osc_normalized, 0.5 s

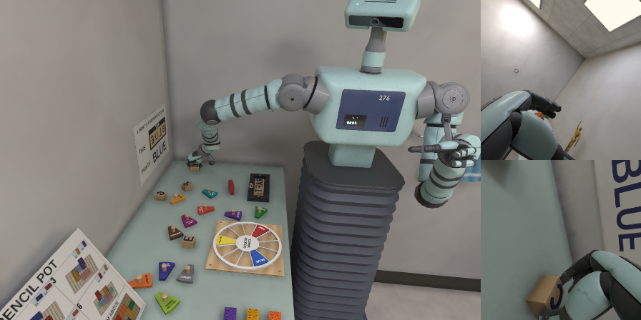R -293 -667 27, -50 -5 -87, 10 -99 0, 25, tips 13 14 104, 12 65 105, 5 37 62. L 455 8 480, 31 -95 4, -92 -31 -24, 81, tips 13 10 103, 18 -89 104, 3 -89 105. Base. Camera 1023 -324 710, -90 -8 -43, -10 99 3

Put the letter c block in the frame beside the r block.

[0.003, 0.019, 0.151, 0.000, 0.000, 0.000, 0.80, 0.006, 0.064, -0.014, 0.008, -0.063, -0.013, 0.000, 0.000, -0.027, 0.000, 0.000, 0.000, 0.000, 0.000, 0.000, -1.00, 0.000, 0.000, 0.000, 0.000, 0.000, 0.000, 0.000, 0.000, 0.000, 0.000, 0.000, 0.000]
